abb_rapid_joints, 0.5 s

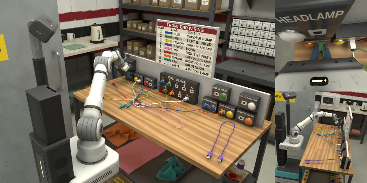R joints -39 50 54 -25 52 50, 727 439 50, 54 0 -84, 0 -100 0, 17. Torso joints 362. Base. Camera -522 -926 748, 64 65 -41, 71 -70 0
MoveAbsJ [-38.8,50.2,53.6,-25.3,52.0,50.3], vmax, fine, tool0;
g_MoveTo 16.9;
Set_torso [361.7];
Set_base [0.0,0.0,0.0];

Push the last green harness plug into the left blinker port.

g_MoveTo 28.9;
